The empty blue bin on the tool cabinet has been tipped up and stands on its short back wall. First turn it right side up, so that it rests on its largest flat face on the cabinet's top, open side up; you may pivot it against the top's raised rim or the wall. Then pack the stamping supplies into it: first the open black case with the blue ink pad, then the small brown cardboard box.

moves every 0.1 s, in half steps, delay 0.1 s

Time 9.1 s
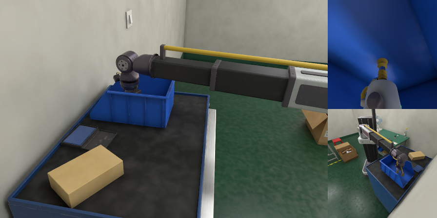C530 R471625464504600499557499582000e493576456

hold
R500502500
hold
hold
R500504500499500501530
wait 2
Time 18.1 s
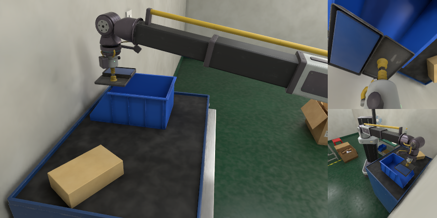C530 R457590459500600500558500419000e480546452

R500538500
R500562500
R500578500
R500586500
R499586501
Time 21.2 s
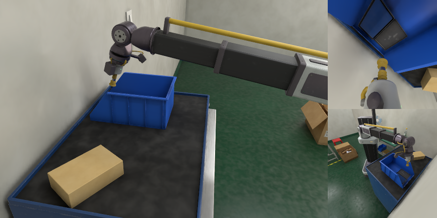C530 R456590453467594510575532443040e495548441

R492456407514464514500
R493466394513464513500
R495470390513466513500
R499474391511464511500
R500480390513464510500
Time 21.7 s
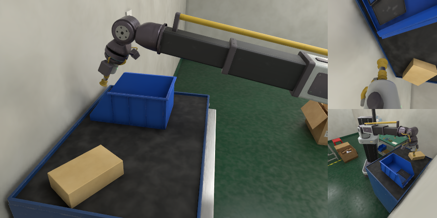C530 R454581424453588507585547476040e500543419

R503492387513462507500
R506504390513464504500
R510516391513464504500
R513528391513462501500
R514540395513462499500
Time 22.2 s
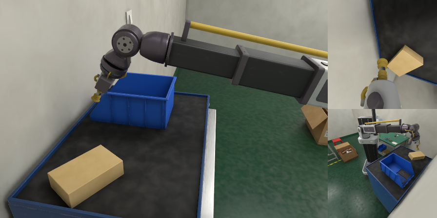C530 R456584397449586502586551509040e505546397

R514550398511464497500
R517556407511466497500
R519556417511468494500
R516548434510474496500
R511538449507480496500
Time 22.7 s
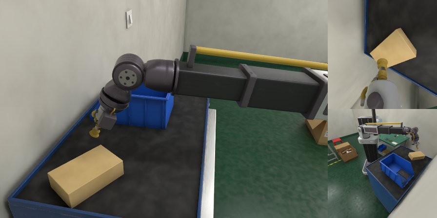C530 R459596377452588497582546534040e508556380

R507522470504488499500
hold
R501502496
hold
hold
R496506501500500492500
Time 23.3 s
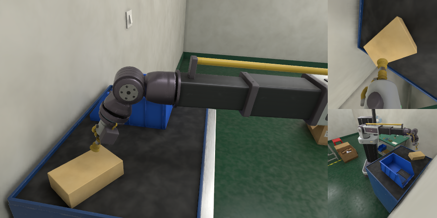C530 R460599373453588496580545540040e508559377

R492512500501500482500
R486518500502500473500
R484520499503500469500
R483522500503500466500
R483522500503500463460
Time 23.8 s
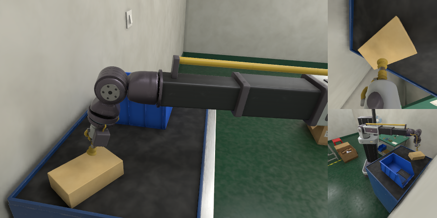C530 R457604373476597498589523540040e495559376

R483522500503500463500
R484524499503500466500
R487530499503500472500
R490534499503500480500
R494534500501500490500
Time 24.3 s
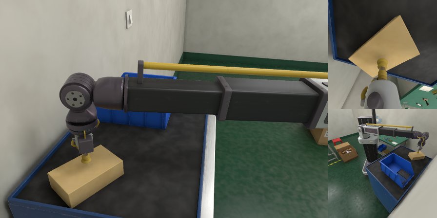C530 R453611373499600500591501541000e479563375

R500528500
R501514501
R500504500
hold
hold
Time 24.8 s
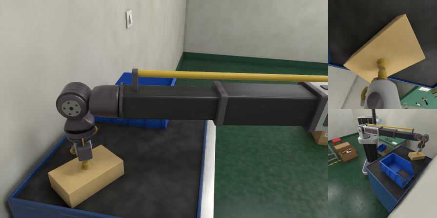C530 R453614373500600500591500541000e478566375

hold
hold
R500502500
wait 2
R500482500500498503500
R500462500499496507500
R500440503499490518500
R501432507500484528500
R504424521501480535500
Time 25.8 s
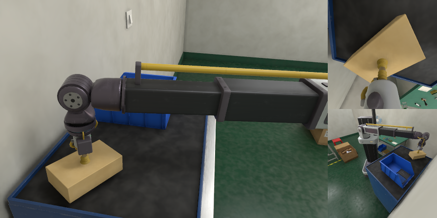C530 R453606373492600499589508545000e483558376

R507418538503480537500
R511416562504482535500
R514418576507484533500
R517420588508486528500
R521424592510486527500
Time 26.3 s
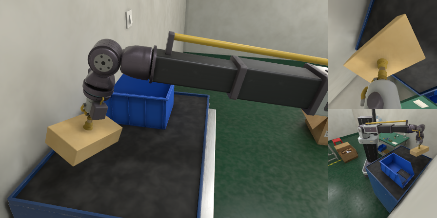C530 R456583388461592500574531560000e500543389

R525430596513488521500
R529440601514488517500
R532452603516488507500
R536466608516490499500
R542482610513490487500
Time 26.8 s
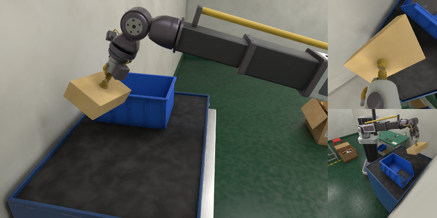C530 R463570411451587505563532570000e512534409

R546498612510490479500
R546514609507490470500
R551524608504490465500
R553530605500490460500
R558530603497490460500
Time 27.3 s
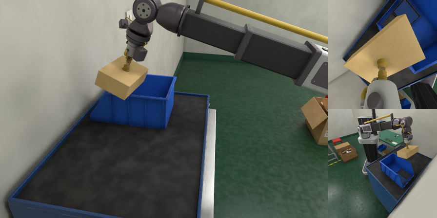C530 R475572438470595507562514577000e513532432

R555528592496490465500
R552526581496490467500
R542520562494492475500
R531514548494494480500
R517508526
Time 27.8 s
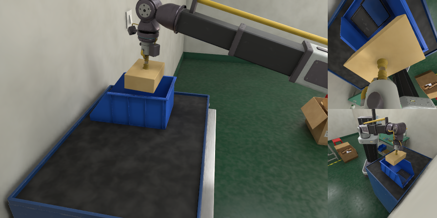C530 R487578459497600501557501582000e512536451

hold
hold
hold
hold
R500518500
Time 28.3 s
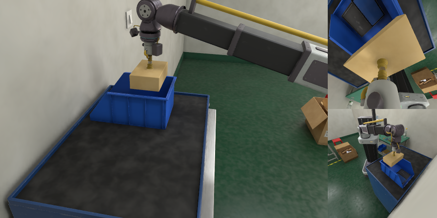C530 R489579461500600500557500582000e512536452

R500540500
R501564499
R501576499
R501586499
R500588500
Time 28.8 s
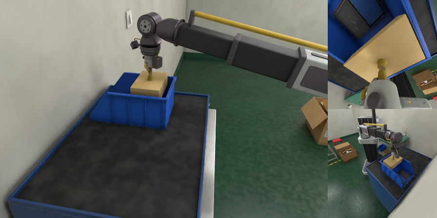C530 R489595461500600500557500582000e512550452

R500580500
R500570500
R500552500
R500536500
R500524500
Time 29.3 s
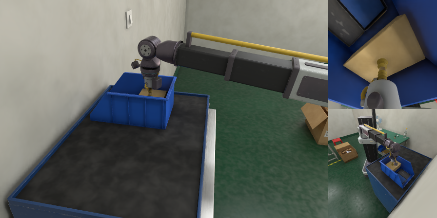C530 R489611461500600500557500582000e512564452

R500518500
R500510500
hold
hold
R500502500500500500530
hold
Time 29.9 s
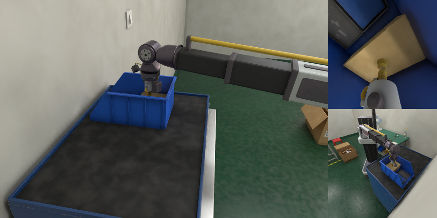C530 R489613461500600500557500582000e512566452

hold
hold
hold
hold
R500490500
R500472500501500501500
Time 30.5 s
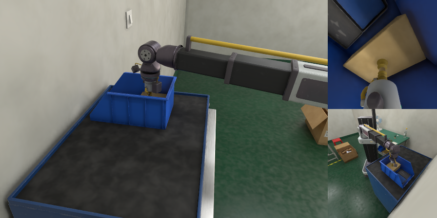C530 R489612461500600500557500582040e512566452

R500448500503500508500
R501428499506500517500
R507410499508500523500
R514398494511500528500
R531398489511500531500
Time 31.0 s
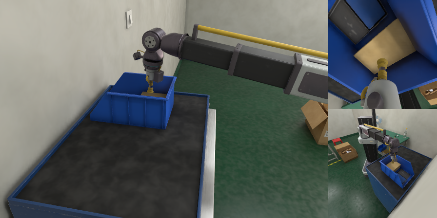C530 R490596461488599505556503583040e520550449

R551408480511500531500
R569420473511500528500
R584432468511500525500
R588444466508500523500
R585450469507500521500
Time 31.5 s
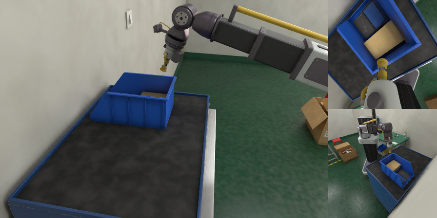C530 R507574454462591515555509583040e548537438

R572460473506500517500
R554470480506500511500
R533482487503500506500
R514490494
hold
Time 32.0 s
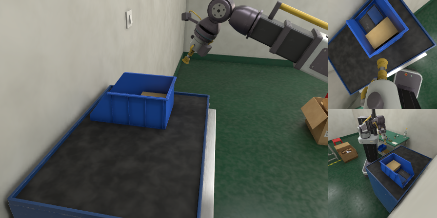C530 R519567449454587518554511584040e564534432

R500500500
hold
hold
hold
hold
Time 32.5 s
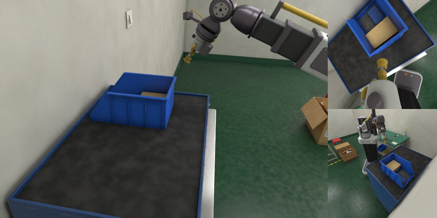C530 R519567449454587518554511584040e563534432

hold
hold
hold
